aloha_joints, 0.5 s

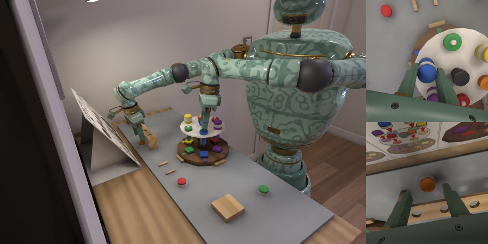R joints 87 37 -76 45 120 -117 56, 602 -398 70, -14 2 -99, -17 -99 1, 53. L joints 107 -6 -92 75 123 -100 -107, 481 -120 176, 11 -9 -99, -63 -78 -1, 31. Torso joints 284. Base. Camera 1019 376 550, -59 -67 -45, -73 68 -5
[1.874, -0.111, -1.610, 1.309, 2.153, -1.746, -1.865, 0.28, 1.526, 0.646, -1.327, 0.779, 2.093, -2.049, 0.979, 0.49, 0.284, 0.000, 0.000, 0.000]

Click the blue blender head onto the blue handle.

[1.873, -0.105, -1.611, 1.318, 2.151, -1.745, -1.863, 0.18, 1.526, 0.646, -1.327, 0.779, 2.093, -2.049, 0.979, 0.49, 0.284, 0.000, 0.000, 0.000]
